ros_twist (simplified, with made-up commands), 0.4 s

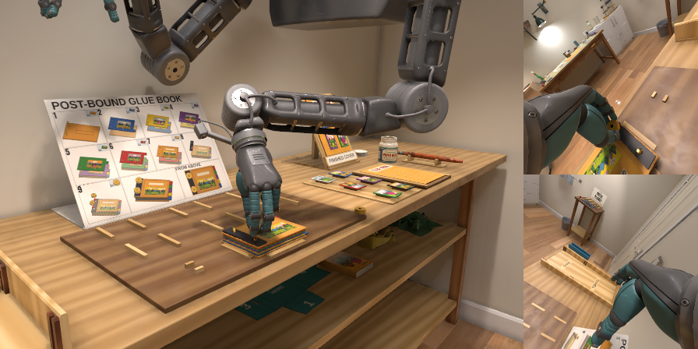R 506 -214 432, 0 0 -100, 100 0 0, 96, tips 15 -12 123, 21 106 124, 4 106 125, -13 107 122. L 381 106 64, -2 0 -100, -42 -91 1, 18, tips 15 -31 124, 23 -64 125, 6 -63 125, -10 -43 56. Base. Camera 883 596 333, -71 -67 -24, -69 73 0

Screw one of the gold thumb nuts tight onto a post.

right_twist: {linear: {x: 0.000, y: 0.000, z: 0.000}, angular: {x: 0.00, y: 0.00, z: 0.00}}
right_gripper: {position: 0.096}
right_thumb: {thumb_x: 0.000, thumb_y: 0.000, thumb_z: 0.000}
right_index: {index_x: 0.000, index_y: 0.000, index_z: 0.000}
right_middle: {middle_x: 0.000, middle_y: 0.000, middle_z: 0.000}
right_ring: {ring_x: 0.000, ring_y: 0.000, ring_z: 0.000}
left_twist: {linear: {x: 0.001, y: 0.000, z: -0.013}, angular: {x: 0.00, y: 0.00, z: 0.00}}
left_gripper: {position: 0.003}
left_thumb: {thumb_x: 0.000, thumb_y: 0.000, thumb_z: 0.000}
left_index: {index_x: 0.000, index_y: 0.000, index_z: 0.000}
left_middle: {middle_x: 0.000, middle_y: 0.000, middle_z: 0.000}
left_ring: {ring_x: 0.000, ring_y: 0.000, ring_z: 0.000}
cmd_vel: {linear: {x: 0.000, y: 0.000}, angular: {z: 0.000}}
